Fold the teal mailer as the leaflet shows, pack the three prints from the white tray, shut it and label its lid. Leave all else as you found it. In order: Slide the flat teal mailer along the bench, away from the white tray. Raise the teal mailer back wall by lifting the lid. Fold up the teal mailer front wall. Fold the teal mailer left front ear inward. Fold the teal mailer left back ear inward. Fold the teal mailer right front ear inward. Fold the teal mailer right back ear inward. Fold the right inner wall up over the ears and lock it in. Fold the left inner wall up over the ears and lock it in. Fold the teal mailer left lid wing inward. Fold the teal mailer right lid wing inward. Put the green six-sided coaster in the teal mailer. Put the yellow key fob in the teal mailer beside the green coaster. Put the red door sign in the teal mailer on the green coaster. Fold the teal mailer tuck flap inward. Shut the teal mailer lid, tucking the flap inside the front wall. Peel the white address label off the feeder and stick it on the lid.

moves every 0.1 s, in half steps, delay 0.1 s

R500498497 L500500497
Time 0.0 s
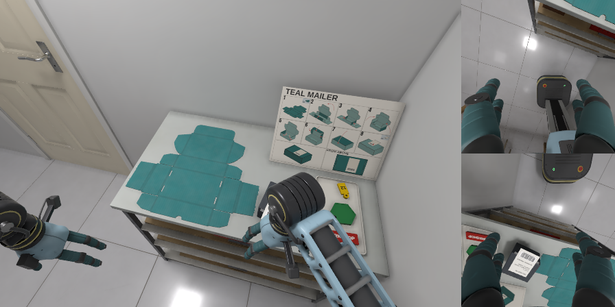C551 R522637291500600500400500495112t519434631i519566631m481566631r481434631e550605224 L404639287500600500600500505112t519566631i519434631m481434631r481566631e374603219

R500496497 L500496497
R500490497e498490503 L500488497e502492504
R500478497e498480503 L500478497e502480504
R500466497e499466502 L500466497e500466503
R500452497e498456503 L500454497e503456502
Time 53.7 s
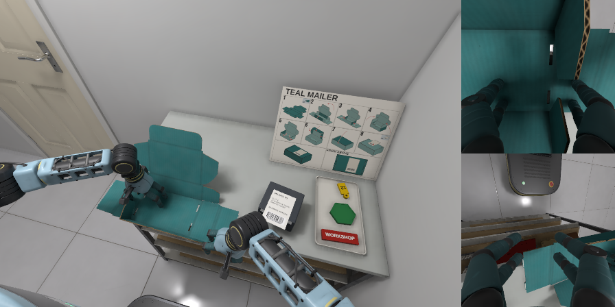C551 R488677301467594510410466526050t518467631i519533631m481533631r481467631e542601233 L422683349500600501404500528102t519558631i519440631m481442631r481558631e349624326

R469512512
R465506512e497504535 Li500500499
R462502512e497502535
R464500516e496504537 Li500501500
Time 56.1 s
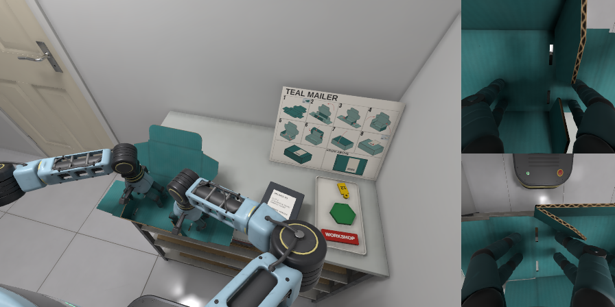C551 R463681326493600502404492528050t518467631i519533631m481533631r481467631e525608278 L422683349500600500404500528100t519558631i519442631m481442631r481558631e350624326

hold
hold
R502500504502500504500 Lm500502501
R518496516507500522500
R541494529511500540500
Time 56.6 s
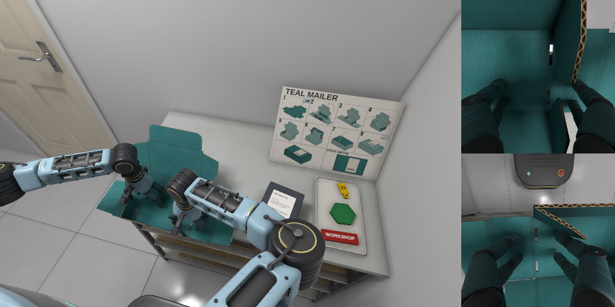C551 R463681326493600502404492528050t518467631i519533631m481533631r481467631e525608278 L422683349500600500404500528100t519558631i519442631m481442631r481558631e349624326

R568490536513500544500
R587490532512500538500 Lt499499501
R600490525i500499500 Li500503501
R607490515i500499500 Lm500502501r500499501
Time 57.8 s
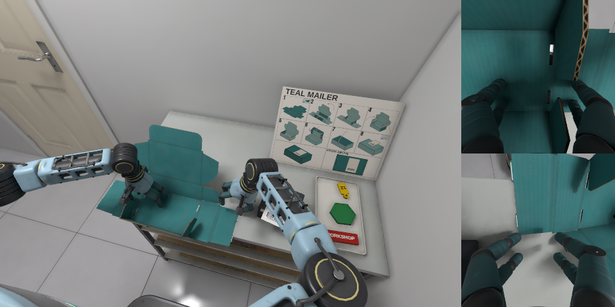C551 R499677341467594509410466527050t518467631i519533631m481533631r481467631e534607264 L422683349500600500404500528100t519558632i519442631m481442631r481558631e349624326

R458512522
R453512511 Li500505501m500505501r500496501
R457510484 Lt500494501i500511502m500511502r500490502
R462504453 Lt500493502i500512502m500512502r500488502
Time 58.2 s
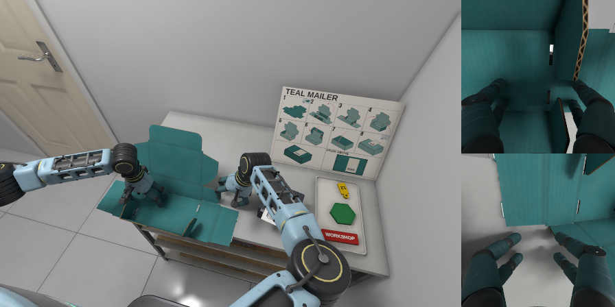C551 R495679346468594509410466527050t518467631i519533631m481533631r481467631e531608270 L422683349500600500404500528100t519558631i519442631m481442631r481558631e349624326

R468502438 Lt500494502i500509502m500509502r500490502
R472500439 Lt500496501i500507501m500507501r500493501
R467502447 Lt500497500i500505501m500505501r500495501
R462500453 Li500504501m500504501r500496501
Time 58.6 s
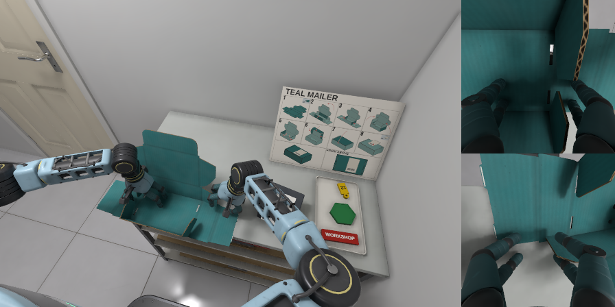C551 R489679338468594510410466527050t518467631i519533631m481533631r481467631e534608264 L422683349500600500404500528099t519558631i519443631m481443631r481557631e349624326

R453500462e506496487 Lt500498501i500503501m500503501r500497501
R449500471e501496498 Lt500499501i500502501m500502501r500498501
R446500483e496500509
R443500494e489502522 Lt500499500i500501500m500501500r500499500
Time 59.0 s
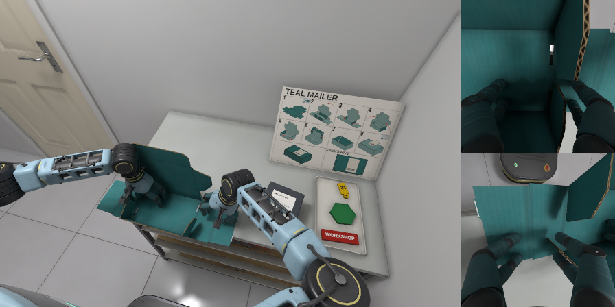C551 R483679331468594510410466527050t518467631i519533631m481532631r481467631e535607261 L422683349500600500404500528098t519557631i519443631m481443631r481557631e349624326

R444502502497500493500m500502500
R447502509494500484500
R451504517493500475500
R454504524492500470500
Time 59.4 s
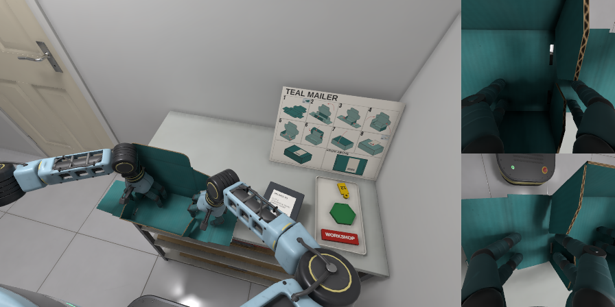C551 R474679331471595508409469527050t518467631i519533631m481532631r481467631e533608266 L422683349500600500404500528098t519557631i519443631m481443631r481557631e349624326

R459506530492500467500 Li500501501m500501501
R464504533490500469500
R477504525495500477500m500502500
R487502515496500488500
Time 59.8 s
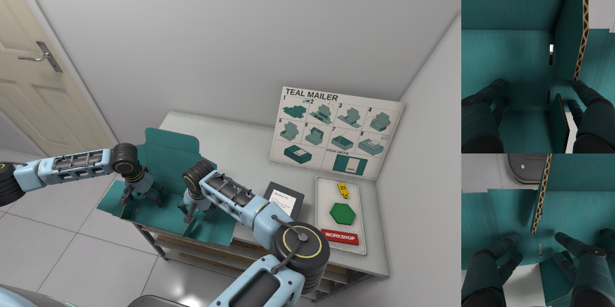C551 R468680335487599503405487528050t518467631i519533631m481533631r481467631e525608278 L422683349500600500404500528098t519557631i519442631m481442631r481557631e350624326

hold
hold
hold
R500462493504500518500
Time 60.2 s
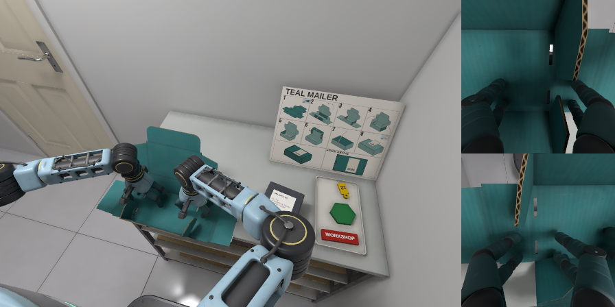C551 R466681337493600502405493529050t518467631i519533631m481533631r481467631e521608282 L422683349500600500404500528098t519557631i519442631m481442631r481557631e349624326

R504424483512500535500t500501500i500498499m500499500r500501500
R523402465521502554500i500499500m500499500
R545408446525504565500i500499500
R576434424531508571500t500505499i500493499m500493499r500507499
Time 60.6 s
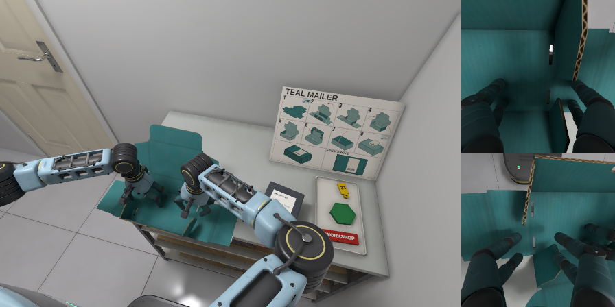C551 R467671334478597507407477528048t518467631i519532631m481533631r481467631e529606274 L422683349500600500404500528098t519557631i519442631m481442631r481557631e350624326

R599458406533512575500t500510498i500485497m500485497r500515497
R613482396536516574500t500500501i500499500m500499500r500501500
R612496401535518569500t500498501m500503501r500497501
R585502432527516548500
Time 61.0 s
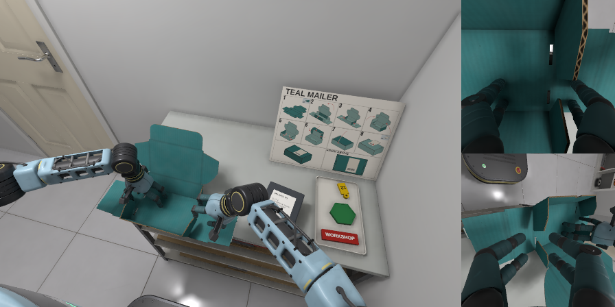C551 R479662321442578524426437524033t518474630i519523630m481524630r481476629e541603239 L422683349500600500404500528098t519557631i519442631m481442631r481557631e349624326

R550502467
hold
hold
hold
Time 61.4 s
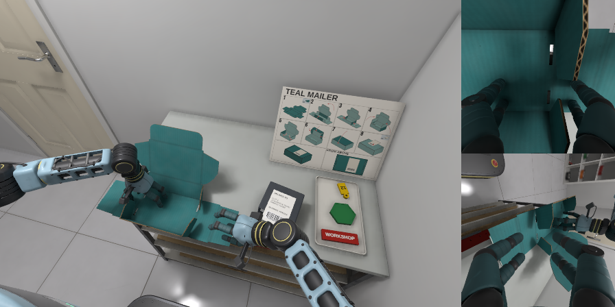C551 R490662312429560537443421520043t518470631i519529631m481530631r481470631e541597224 L422683349500600500404500528098t519557631i519442631m481442631r481557631e349624326

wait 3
Re500500500
Re500500500
Re500500500
Re500500500
Re500500500
Re500502500
Re486568471
R497500500e476602461
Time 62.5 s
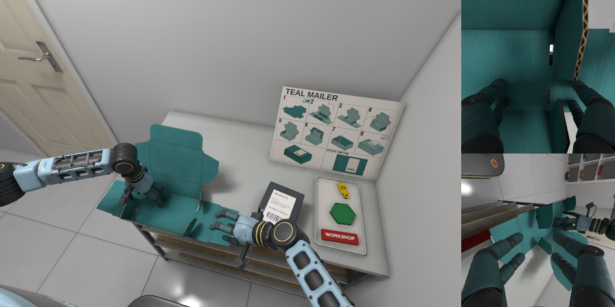C551 R490662312429560537443420521043t518470631i519530631m481530631r481470631e541597224 L422683349500600500404500528099t519557631i519442631m481442631r481557631e349624326

R513516489505504511500t500502500i500496500m500496500r500504500e456642434
R558548467516516533500t500506499i500491499m500491499r500509499
R605582442525528552500t500502500i500497500m500497500r500503500
R642610424528538561500i500501500m500501500r500499500
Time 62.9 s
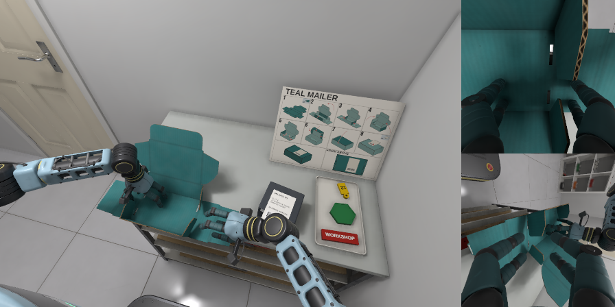C551 R483662314422554532447416512035t518474631i519525631m481525631r481475631e540608225 L422683349500600500404500528099t519557631i519442631m481442631r481557631e349624326

R635612417523536553500
R569572444516522533500t500499500
Rt500499500i500502500
R500508500
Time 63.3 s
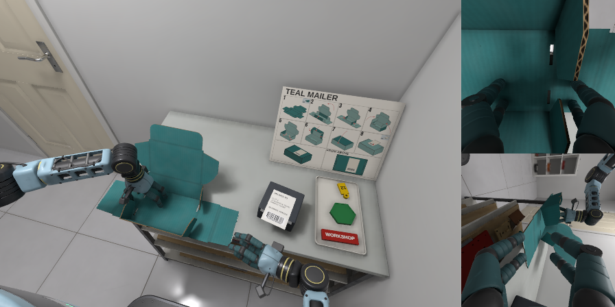C551 R502677303418526551474404508038t518472631i519527631m481527631r481473631e524633209 L422683349500600500404500528099t519557631i519443631m481443631r481557631e349624326

hold
hold
R499520502
R496544502
R496566502e488528524
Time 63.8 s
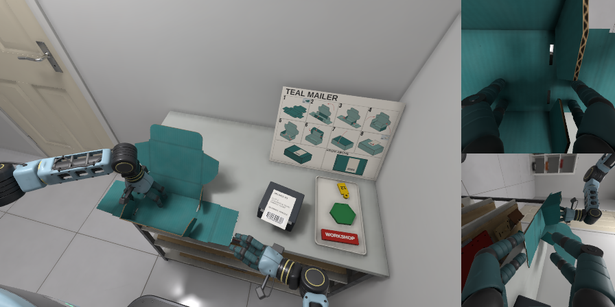C551 R502678303418525551475403508040t518472631i519528631m481527631r481473631e522635209 L422683349500600500404500528099t519557631i519442631m481442631r481557631e349624326

R494578501e485534528
R494584501e481536533
R492584501e477538535
R482572504e478532531
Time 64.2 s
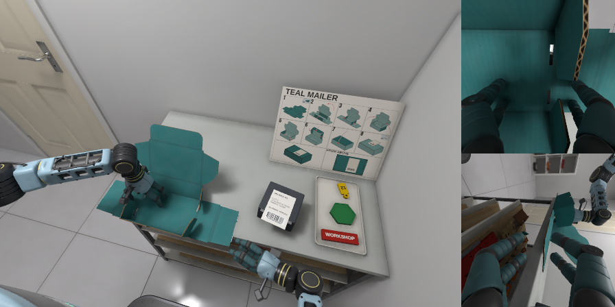C551 R501690303418525551476403507040t518472631i519528631m481528631r481473631e520640214 L422683349500600500404500528099t519557631i519442631m481442631r481557631e349624326

R469556510
R456534513
R452514515
R465490512500500497500
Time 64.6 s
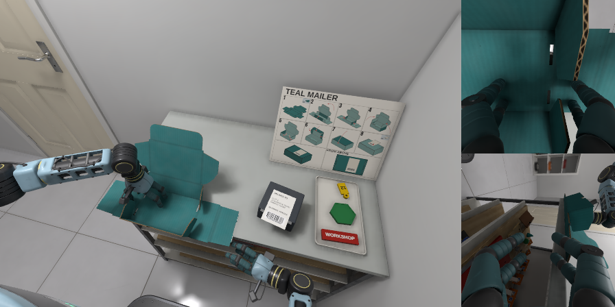C551 R497700305418525551475403507040t518472631i519528631m481528631r481473631e516645218 L422683349500600500404500528099t519557631i519442631m481442631r481557631e349624326

R481470506497500493500
R493442503496500488500
R496418502494500484500
R489402505495500479500m500501500e549430459
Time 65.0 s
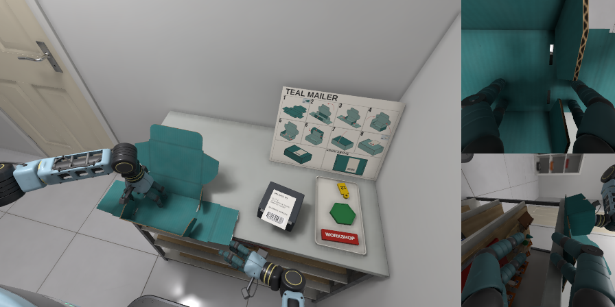C551 R493697306419528551472404509040t518472631i519528631m481527631r481473631e516643215 L422683349500600500404500528099t519557631i519442631m481442631r481557631e349624326

R481398509497496476500e552424468
R467400516508484471500e550434491
R457404523516474470500e544450514
R443414528514468473500e540462533
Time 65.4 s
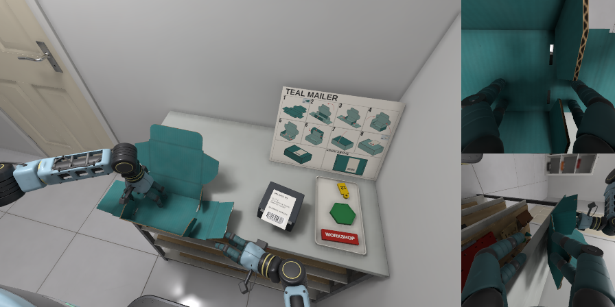C551 R491681307422540549459409509040t518472631i519528631m481527631r481473631e525632209 L422683349500600500404500528099t519557631i519442631m481442631r481557631e349624326

R435422530505470479500m500502500e539470549
R426434528493472485500e534480563
R422446528486476488500
R417460527483480490500m500503501
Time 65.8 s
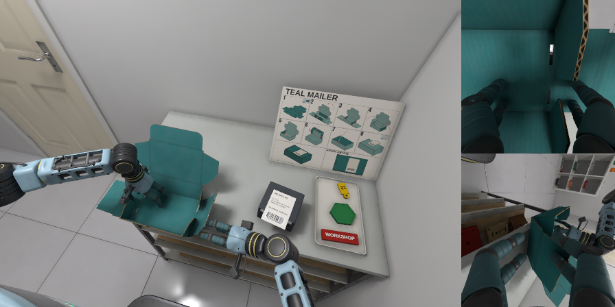C551 R481668311421549537447415497040t518472631i519528631m481527631r481473631e531626216 L422683349500600500404500528099t519557631i519442631m481442631r481557631e349624326

R424472524481484492500t500501500i500499500m500501500r500501500
R455486515489492495500t500504499i500494499m500494499r500506499
R493496503498498499500t500510498i500486497m500486497r500514497
R530506492509506504500t500517495i500475492m500475492r500525492
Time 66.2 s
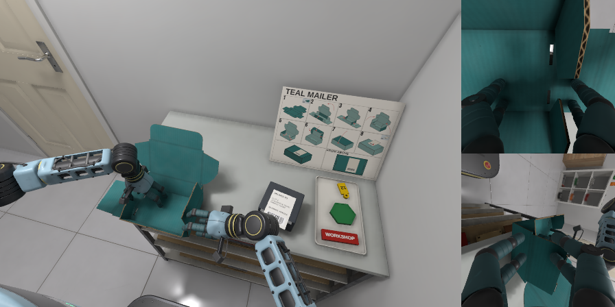C551 R469662315421555525443418500038t518473631i519527631m481526630r481474631e532629227 L422683349500600500404500528099t519557631i519442631m481442631r481557631e349624326

R553512488515510506500t500517495i500475491m500476491r500525491
R562522492516514509500t500495502i500508503m500510503r500492503
R564528499514516508500t500490504i500515506m500519507r500485506 L497516498
R560534506511516508500m500522507e489506470 L496506499
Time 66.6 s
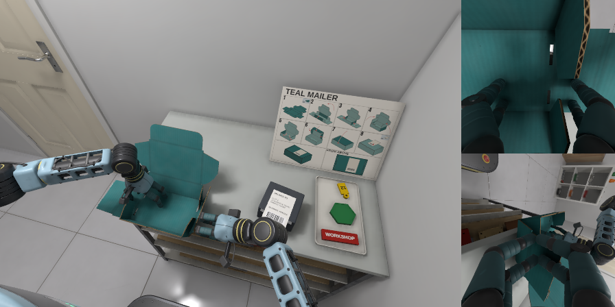C551 R476664313420551531445417497001t518488627i519506625m481507626r481492626e533626222 L422683349500600500404500528099t519557631i519442631m481442631r481557631e349624326

R556536510509516509500m500515504 L496496499t500498501i500505501m500505501r500496501
R549538517506516509500m500510502 L494492498t500493502i500512502m500512502r500489502
R544536521501516508500m500499500 L492490497t500486502i500523502m500523502r500478502
R534532521494518508500m500494499 L492490494t500476500i500537498m500537498r500464498
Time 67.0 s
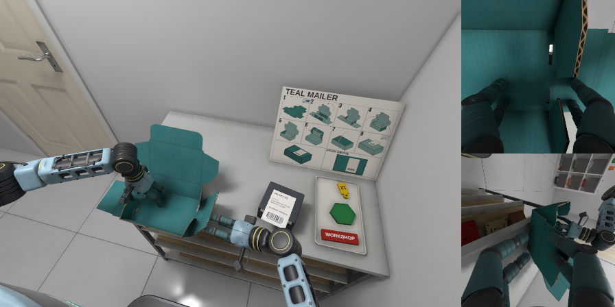C551 R486669315421545541449414497027t518478631i519522631m481529633r481479631e531628218 L422683349500600500404500528093t519555632i519446632m481445632r481554632e349624326

R528526520489518509500 L489492495t500468496i500547489m500547489r500453490
R521520519487516508500 L489492495t500507498i500487498m500487498r500512498
R514512515491512506500m500498499 Lr500528500
Lr500534501
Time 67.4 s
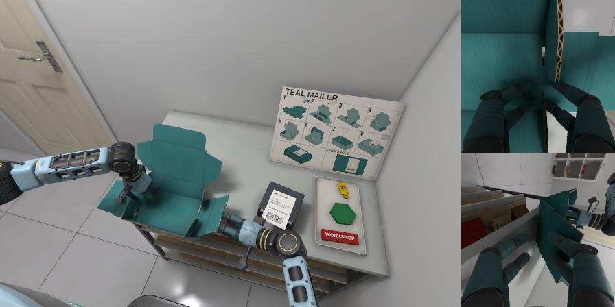C551 R492674319423543547454411505027t518478631i519522631m481523632r481478631e529632219 L421682349500600500404500528030t519529631i519483629m481483629r481518629e348624326

Lr500516499
hold
Lr500501500
hold
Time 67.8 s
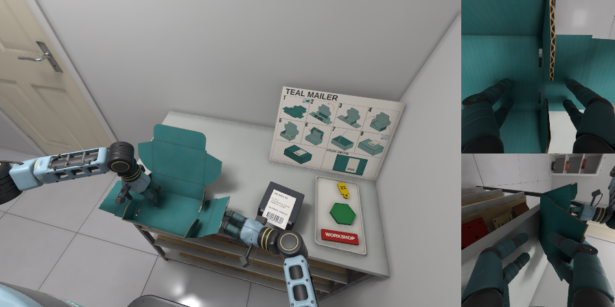C551 R493675320423543548456411509027t518478631i519522631m481522631r481478631e528632220 L420681349500600500404500528083t519550631i519450631m481450631r481550631e347623326

L497498498
L495496497t500498500i500502500m500502500r500498500
L492494497t500495501i500507501m500507501r500493501
L491494496501500498500t500498500i500502500m500502500r500498500
L489494495t500495500i500507500m500507500r500493500
L489494495t500486500i500521499m500521499r500479499
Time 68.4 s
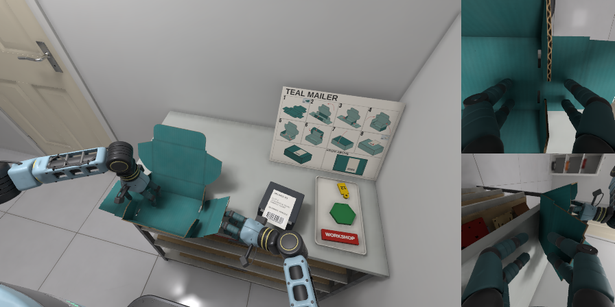C551 R493675320424543548456411508027t518478631i519522631m481522631r481478631e528632220 L420681348500600500404500528077t519547632i519454632m481454632r481546632e346623326

L491494496t500499500i500500499m500501500r500499500
L491494496t500489499i500514498m500515498r500485498
L491494496t500501500i500495500m500496500r500504500
L491494496
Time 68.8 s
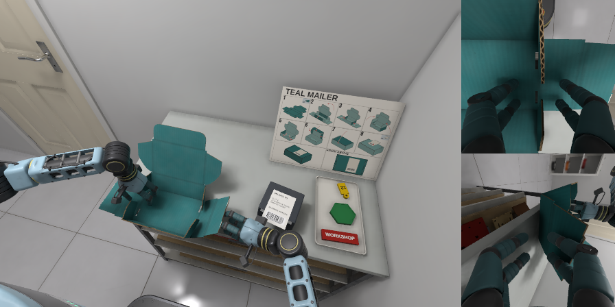C551 R493675320424543548456411508027t518478631i519522631m481522631r481478631e528632220 L418680348500600500404500528061t519540631i519463631m481463632r481537631e345623326

L493496495t500504500i500494500
L495498497i500497500m500496500
hold
hold
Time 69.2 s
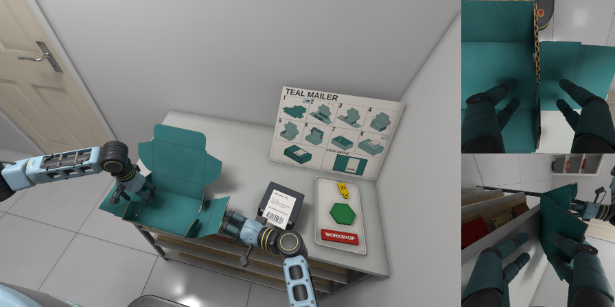C551 R493675320424543548456411508027t518478631i519522631m481522631r481478631e528632220 L417679347500600500404500528063t519540631i519460631m481461631r481539631e344623326

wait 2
R498498496 L497498498
hold
R498496496
L497498498
hold
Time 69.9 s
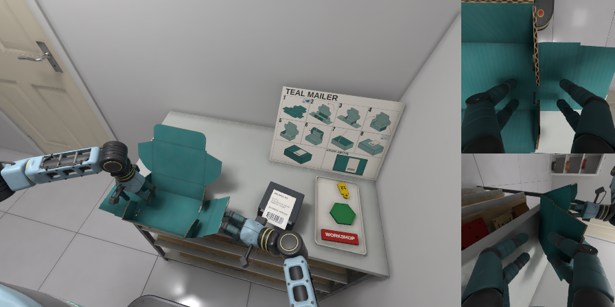C551 R493675320424543548456411508027t518478631i519522631m481522631r481478631e528632219 L417679347500600500404500528064t519540631i519460631m481460631r481539631e343623325

hold
L494498498t500497500i500502500m500502500r500498500
L492496497t500495499i500508499m500508499r500492499
L491494496t500496500i500505500m500504500r500496500
L491494496t500494499i500509499m500509499r500491499
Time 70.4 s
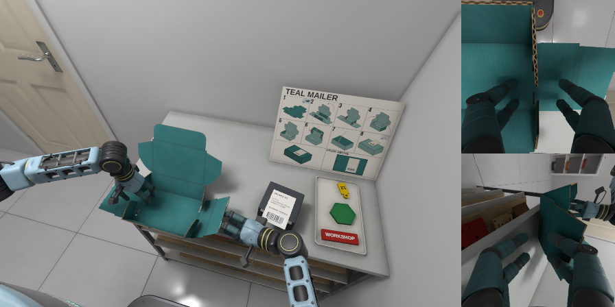C551 R493675320424543548456411508027t518478631i519522631m481522631r481478631e529632219 L417679347500600500404500528059t519538631i519462631m481462631r481537631e343623325

L491494496t500483497i500523495m500523495r500477495
L491494496t500495500i500504500m500505500r500496500
L492494494t500496500i500506499m500506499r500494499
L492494494t500502502i500496502m500496502r500504502
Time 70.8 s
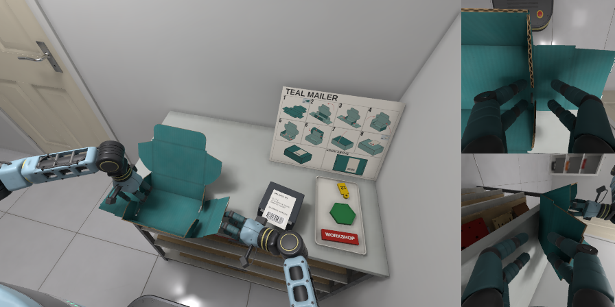C551 R493675320424543548456411508027t518478631i519522631m481522631r481478631e529632219 L415678346500600500404500528031t519525629i519478629m481478629r481522629e342622325

L491494496i500497501m500497501r500503501
L491494496
hold
L495496497
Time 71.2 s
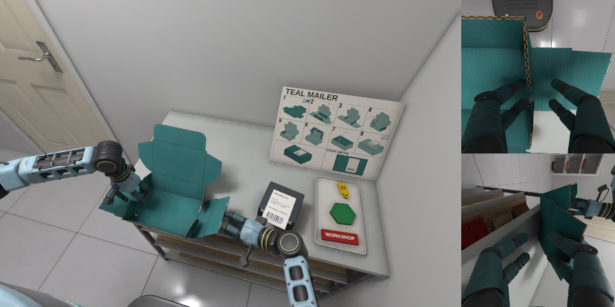C551 R493675320424543548456411508027t518478631i519522631m481522631r481478631e528632219 L414677346500600500404500528037t519527631i519474631m481474631r481526631e340622325

L497498498
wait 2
Lt500498500i500502500m500503500r500497500
L501500498t500494499i500507499m500508499r500492499
Lt500495500i500504500m500504500r500496500
